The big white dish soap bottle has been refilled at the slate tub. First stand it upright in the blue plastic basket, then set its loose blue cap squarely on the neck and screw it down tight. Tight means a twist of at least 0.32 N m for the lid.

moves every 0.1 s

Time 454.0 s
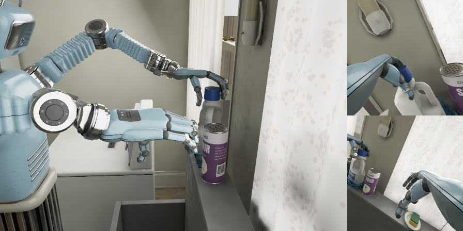C520 R495569380516593532594476523086t517538627i525641627m506641628r489641622l472644606e386535323 L534571484528593477405531507072t516455628i525367628m506367628r488366622l473364606e425521538

hold
hold
hold
Lt500497500i500505500m500505500r500505500l500505500
hold
Lt500497500i500505500m500505500r500505500l500505500
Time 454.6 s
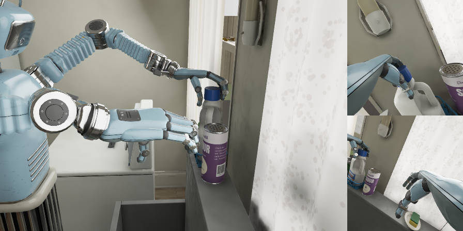C520 R495569380516593532594476523086t517538627i525641627m506641628r489641622l472644606e386535323 L534571484528593477405531507066t516453628i525371628m506371628r488370622l473368606e425521538

Lt500497500i500505500m500505500r500505500l500504500
Lt500497500i500505500m500500499r500505500l500505500
Lt500497500i500505500m500499500r500505500l500505500
Lt500497500i500500499r500505500l500505500
Lt500499500i500501500m500501500r500503500l500502500
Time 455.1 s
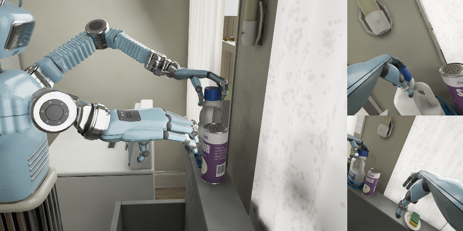C520 R495569380516593532594476523086t517538627i525641627m506641628r489641622l472644606e386535323 L534571484528593477405531507060t516449628i525375627m506371627r488378622l473376606e425521538

Lt500494500i500506500m500504500
Lt500487500i499511500m500507499
Lt500485499i499512499
Lt500485499i499513499m500508499r500502500l500501500
Li499514499m500509499r500503500l500503500
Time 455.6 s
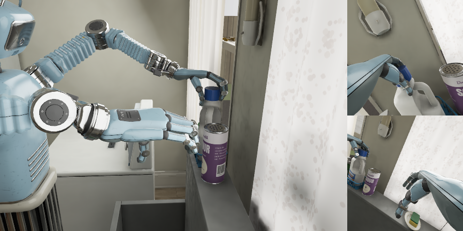C520 R495569380516593532594476523086t517538627i525641627m506641628r489641622l472644606e386535323 L534571483528593477405531507054t516445628i525376628m506373627r488378622l473377606e425521538

L500499501
Lr500503500
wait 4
L499499501
hold
hold
Lt501489499i499511499m500507499
Lt500496500i500504500m500503500r500501500
Lt500501500i500499500m500499500r500499500l500499500
Lt500503500i500497500m500497500r500497500l500497500
Lt500504500i500495500m500495500r500495500l500494500
Lt500507500i500491500m500493500r500488500l500489500
Lt500508500m500495500
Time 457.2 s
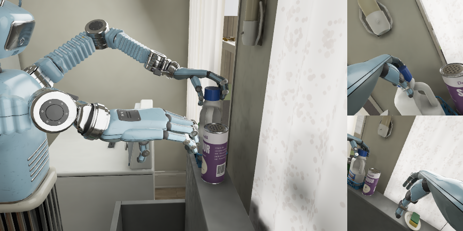C520 R495569380516593532594476523086t517538627i525641627m506641628r489641622l472644606e386535323 L534571484528593477405531507066t516451628i525370628m506367628r488372623l472372607e425521538

Lt500505500i500496500m500499500l500494500
L500500500l500496500
hold
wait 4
L499501499
hold
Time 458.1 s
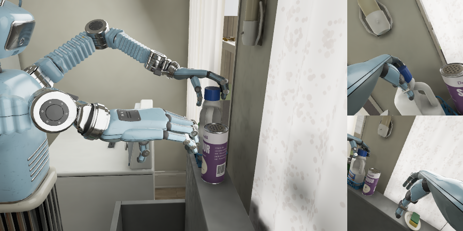C520 R495569380516593532594476523086t517538627i525641627m506641628r489641622l472644606e386535323 L534571484528593477405531507073t516456628i525366628m506366628r488366623l472364607e425521538

L500500500
hold
hold
Lt500497500i500504500m500505500r501505500l500504500
hold
Li500504500m500505500r500505500l500504500
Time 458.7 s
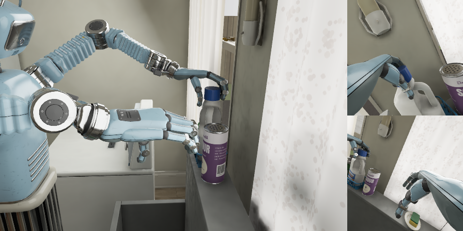C520 R495569380516593532594476523086t517538627i525641627m506641628r489641622l472644606e386535323 L534571484528593477405531507067t516453628i525370628m506371628r489370623l472368607e425521538

Lt500497500i500505500m500505500r500505500l500504500
Lt500497500m500505500r500505500l500504500
Lt500497500i500505500m500499500r500505500l500504500
Lt500497500i500505500m500499500r500505500l500504500
Lt500502500i500505500r500505500l500504500
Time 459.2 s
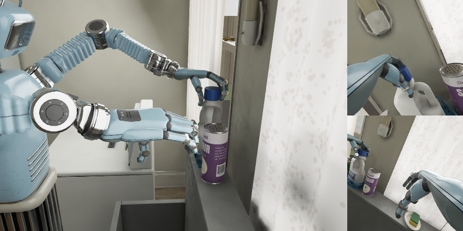C520 R495569380516593532594476523086t517538627i525641627m506641628r489641622l472644606e386535323 L534571484528593477405531507060t516450628i525376628m506372628r489378622l472374607e425521538

Lt500500499i499501500m500501500r500502500
Lt500493500i499505500m500503500
Lt500485500i499508499m500506499
Lt500484500i499511499m500506499r500503500
Lt501484499i499513499m500508499l500502500
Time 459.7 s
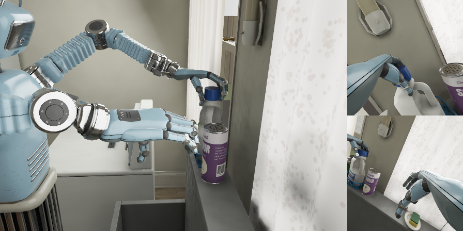C520 R495569380516593532594476523086t517538627i525641627m506641628r489641622l472644606e386535323 L534572483528593477405531507054t516445628i525377628m506373627r489379623l472376607e425521538

Lm500509499l500503500
Li499514499r500504500
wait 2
L499500501
Lt500489499i499511499m500507499r500503500
Lt500496500i500504500m500503500r500501500
Lt500501500i500499500m500499500r500499500l500499500
Lt500503500i500497500m500497500r500497500l500497500
Lt500504500i500495500m500495500r500495500l500494500
L500500500t500508500i500491500m500493500r500491500l501489500
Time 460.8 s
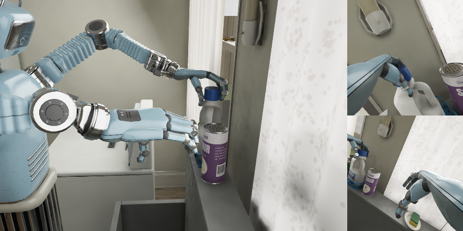C520 R495569380516593532594476523086t517538627i525641627m506641628r489641622l472644606e386535323 L534572484528593477405531507061t516449628i525373628m506370628r488376623l472375607e425521538

Lt500508500m500495500r500490500
Lt500504500i499496500m500499500l500494500
Ll500496499
hold
hold
Lt500497500i500504500m500505500r500505500l500505500
